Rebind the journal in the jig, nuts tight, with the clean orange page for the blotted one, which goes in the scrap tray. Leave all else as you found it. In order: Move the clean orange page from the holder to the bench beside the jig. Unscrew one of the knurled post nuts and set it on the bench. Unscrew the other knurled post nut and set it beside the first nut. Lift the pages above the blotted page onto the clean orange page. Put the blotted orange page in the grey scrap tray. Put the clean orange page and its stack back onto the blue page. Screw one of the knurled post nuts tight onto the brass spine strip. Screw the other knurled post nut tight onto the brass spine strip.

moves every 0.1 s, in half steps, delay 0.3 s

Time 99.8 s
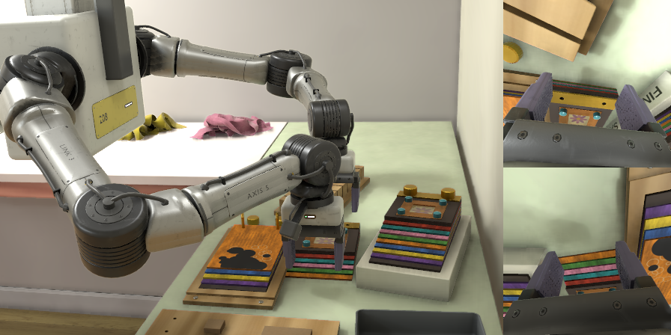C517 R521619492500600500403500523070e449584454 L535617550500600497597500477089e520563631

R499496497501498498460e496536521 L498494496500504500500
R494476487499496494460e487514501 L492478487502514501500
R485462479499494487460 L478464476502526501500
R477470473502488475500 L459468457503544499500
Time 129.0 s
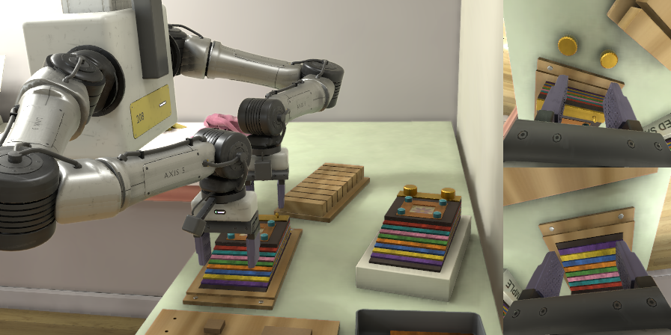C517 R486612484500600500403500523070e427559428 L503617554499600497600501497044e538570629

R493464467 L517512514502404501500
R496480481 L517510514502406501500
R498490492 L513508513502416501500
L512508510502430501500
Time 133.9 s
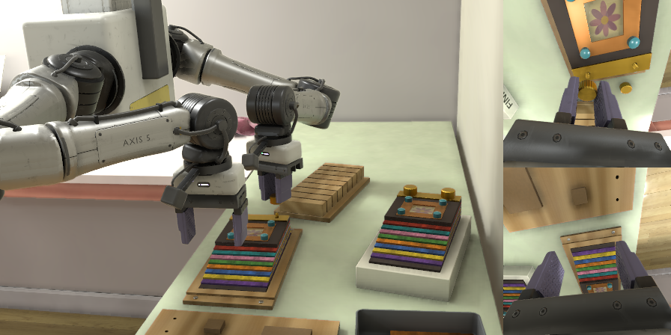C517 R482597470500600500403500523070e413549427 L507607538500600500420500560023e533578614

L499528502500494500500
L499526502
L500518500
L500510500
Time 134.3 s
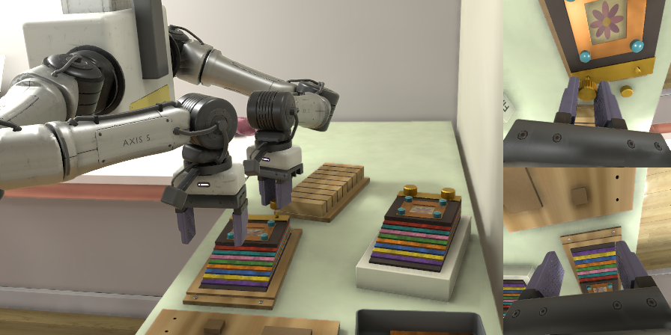C517 R482597470500600500403500523070e413549427 L507610538500600500419500559023e532580614

L500506500
L500504500
hold
hold
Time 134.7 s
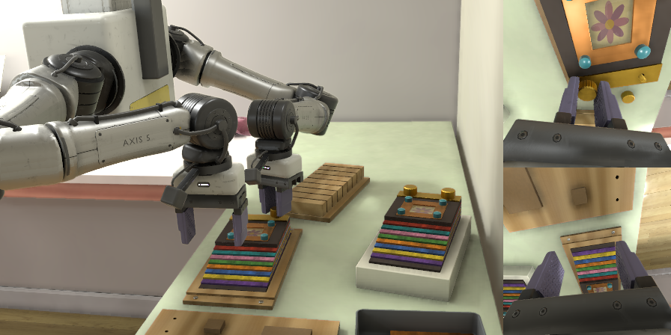C517 R482597470500600500403500523070e413549427 L507614538500600500418500557023e532582615

L500502500500546500500e509480501
L500502500500592500500
L500502500500616500500
L500502500500618500500
L500502500500618500500
L500502500500618500500e510468499
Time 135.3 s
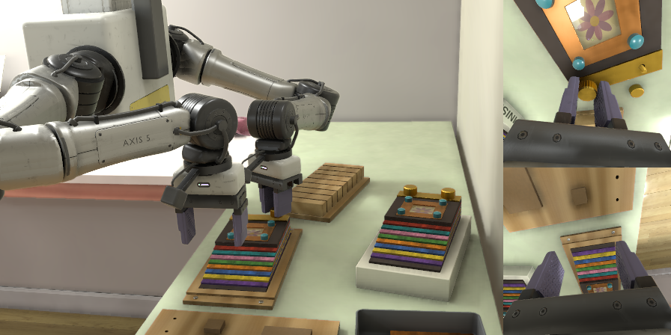C517 R482597470500600500403500523070e413549427 L507614538500600500439500579023e533579615

L500502500500618500500
L500502500500618500500
L500502500500618500500
L501502498500618500500e507472497
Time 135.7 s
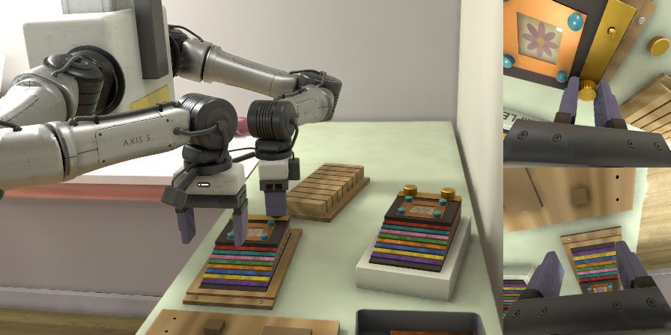C517 R482597470500600500403500523070e413549427 L507614538500600500518500598023e535573615

L501502498500618500500
L500502500500618500500
L500502500500618500500
L500502500500618500500e505472496
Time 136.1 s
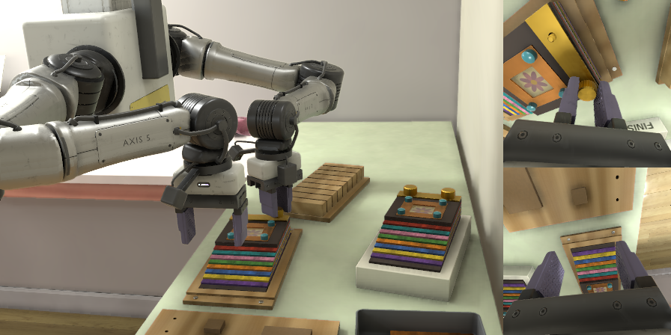C517 R482597470500600500403500523070e413549427 L507614538500600500585500553023e537568615

L500502500498618499500
L500502500500618500500
L500502500500618500500
L500502500500618500500
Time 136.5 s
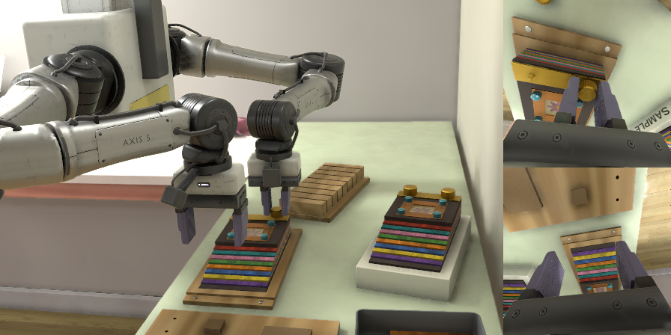C517 R482597470500600500403500523070e413549427 L507615538500600500596500473023e538562614

L500502500500618500500
L500502500500618500500
L500502500500618500500e500480493
L500502500500618500500
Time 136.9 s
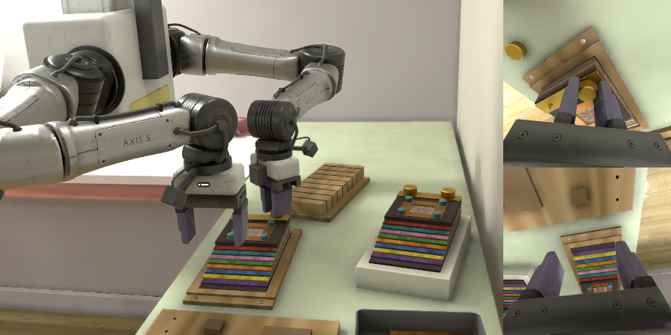C517 R482597470500600500403500523070e413549427 L507615538500600500544500410023e538559614

L500502500500618500500
L500502500500618500500
L500502500500618500500
L500502500500618500500
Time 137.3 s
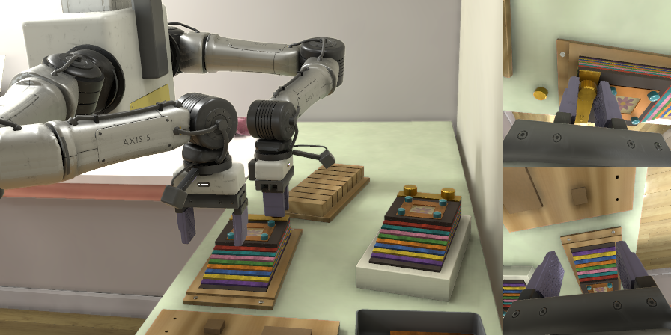C517 R482597470500600500403500523070e413549427 L507615538500600500473500404023e538555613

L500502500500618500500e501482496
L500502500500612500510
L500502500500584500507
L500502500500542500500
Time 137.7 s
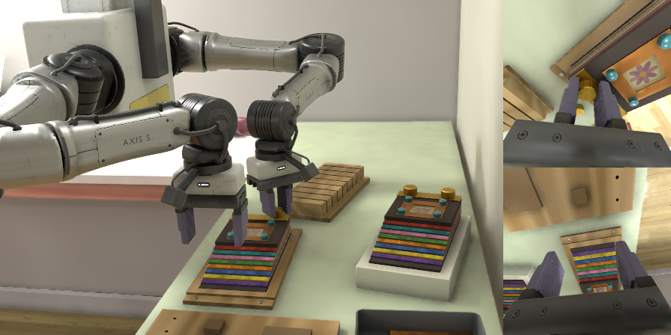C517 R482597470500600500403500523070e413549427 L507615538500600500406500465023e538552612

L500502500500476500500
L500502500500420500500
L500500500500388500500
L500500500500382500500
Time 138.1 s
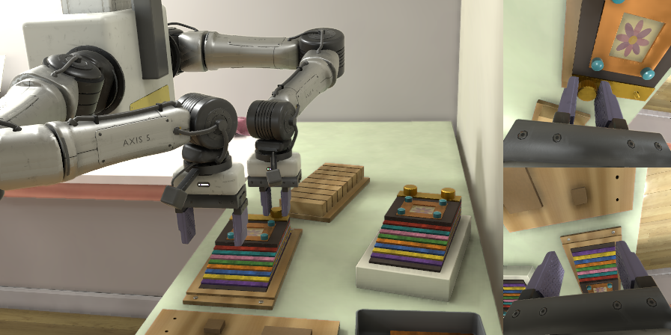C517 R482597470500600500403500523070e413549427 L507615538500600500402500522029e538550612

L500500500500382500500e501508506
L500500500500382500500
L500498500500382500500
L500500500500382500500
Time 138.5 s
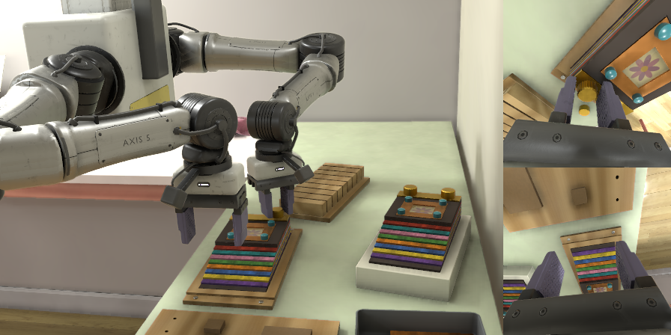C517 R482597470500600500403500523070e413549427 L507615538500600500410500457030e538553612

L500500500500382500500
L500500500500382500500
L500500500501382498500e499512502
L500500500500384500500
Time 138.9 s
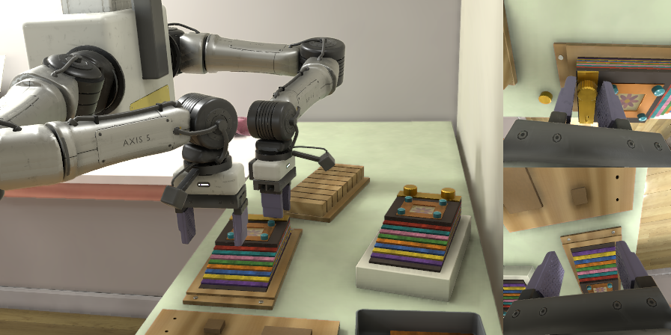C517 R482597470500600500403500523070e413549427 L507615538500600500472500404030e538556613

L500500500500384500500
L500500500500382500500
L500500500500382500500e497516501
L500500500500382500500
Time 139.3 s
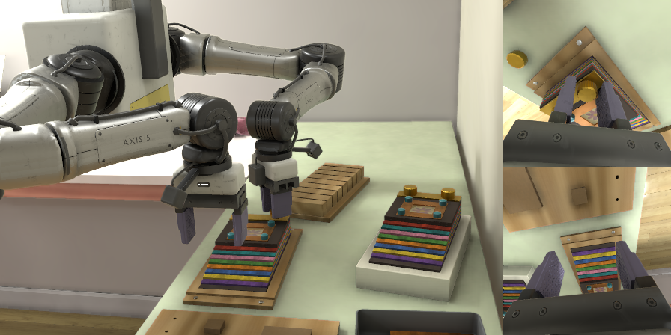C517 R482597470500600500403500523070e413549427 L507615538500600500552500415030e538559614

L500500500500382500500
L500500500500382500500
L500500500500382500500
L500500500500382500500e496518502
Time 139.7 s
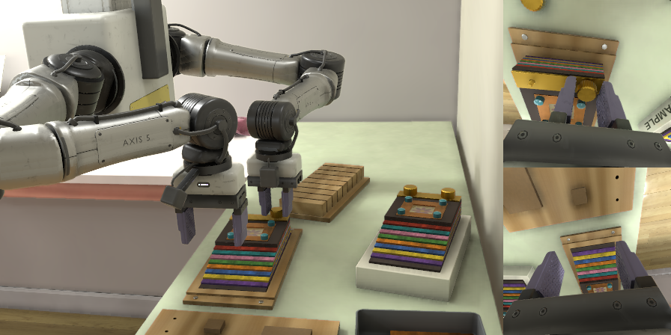C517 R482597470500600500403500523070e413549427 L507615538500600500598500481030e537563614

L500500500500384500500
L500500500500384500500
L498502499500382500500
L498500499500382500500
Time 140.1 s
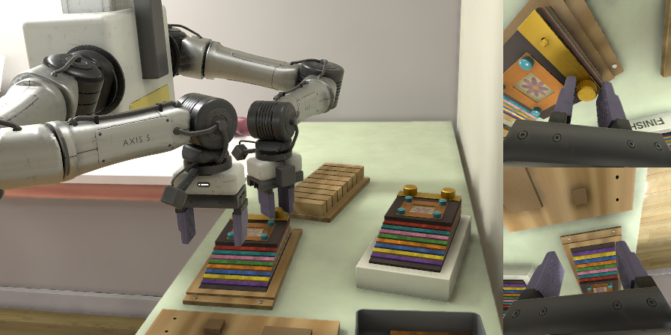C517 R482597470500600500403500523070e413549427 L507615538500600500580500560030e536568615

L500500500500382500500e492528502
L500500500500382500500
L500500500500382500500
L498500499500388500469e490526501
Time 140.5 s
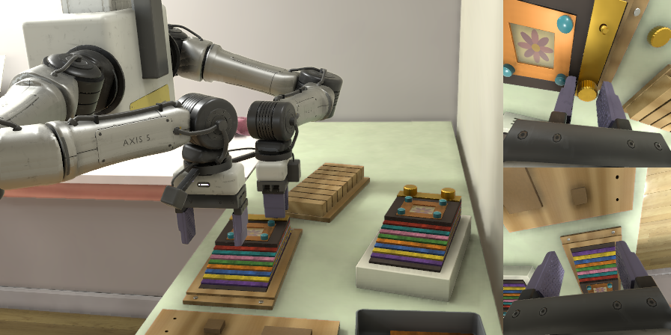C517 R482597470500600500403500523070e413549427 L507615538500600500509500600030e535574615

L500500500500416500500
L500500500500450500500
L502500501500478500500
hold
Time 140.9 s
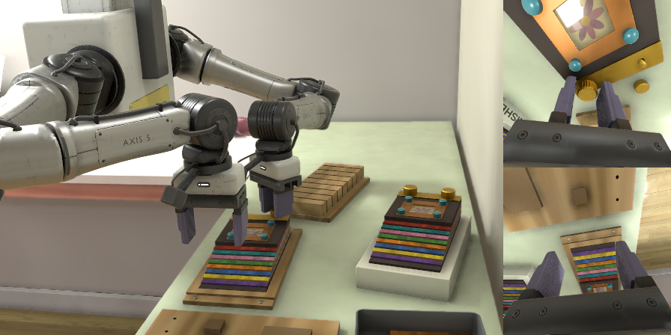C517 R482597470500600500403500523070e413549427 L507615538500600500433500574030e533579615

hold
hold
hold
L500500500500546500500
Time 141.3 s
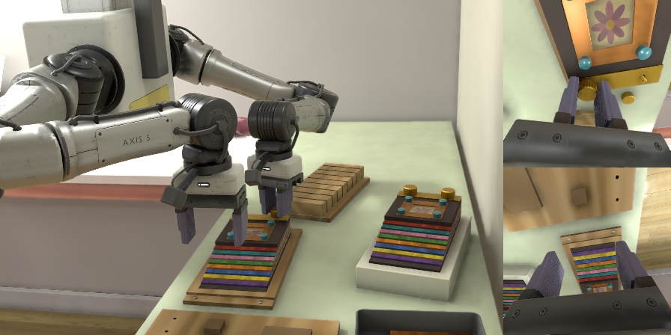C517 R482597470500600500403500523070e413549427 L507615538499600500418500557024e532581615

L500500500500592500500
L500500500500616500500
L500500500500618500500e513464499
L500500500500618500500
L500500500500618500500
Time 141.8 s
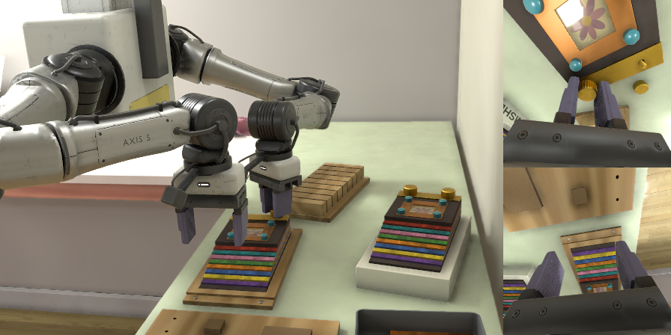C517 R482597470500600500403500523070e413549427 L507615538499600500447500585024e533579615

L500500500500618500500
L500500500500618500500
L500500500500618500500e508470498
L500500500500618500500
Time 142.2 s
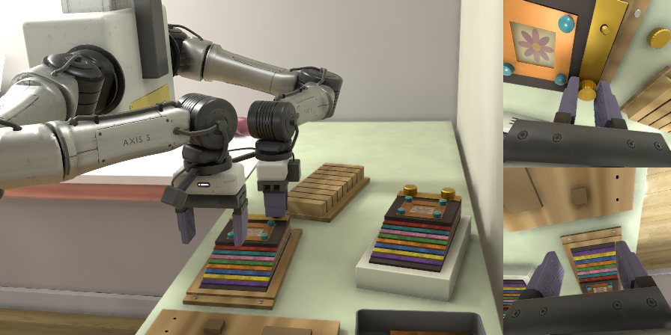C517 R482597470500600500403500523070e413549427 L507615538500600500528500596024e535572615

L500500500500618500500
R500500500 L500500500500618500500
L500500500500618500500
L500500500500618500500e504476498
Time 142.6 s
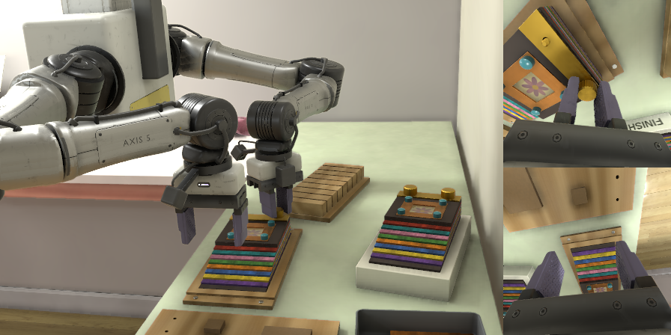C517 R482597470500600500403500523070e413549427 L507615538500600500590500544024e537567614

L500500500500618500500
L500500500500618500500
L500500500500616500500
L500500500502616501500
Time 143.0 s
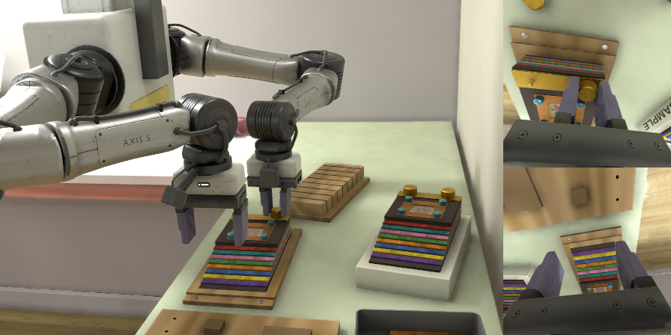C517 R482597470500600500403500523070e413549427 L507615538500600500593500463024e538562614

L500500500502618501500e502478494
L500500500500618500500
L500500500500618500500
L500500500500618500500
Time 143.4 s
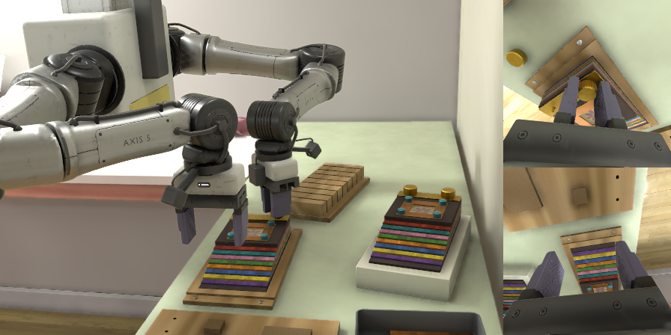C517 R482597470500600500403500523070e413549427 L507615538500600500535500406024e538559613

L500500500500618500500
L500500500500618500500
L500500500500618500500e501480496
L500500500500618500500
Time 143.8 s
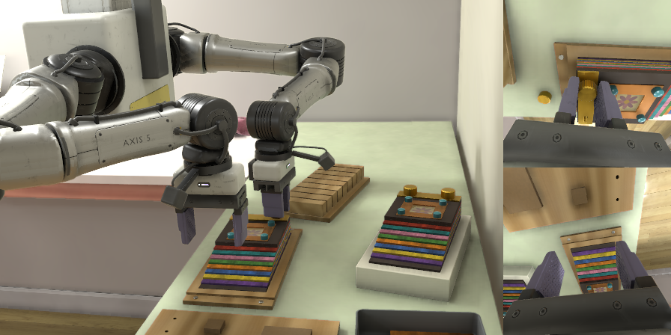C517 R482597470500600500403500523070e413549427 L507615538500600500454500411024e538555613

L500500500500618500500
L500500500500612500510
L500500500500584500507
L500500500500542500500
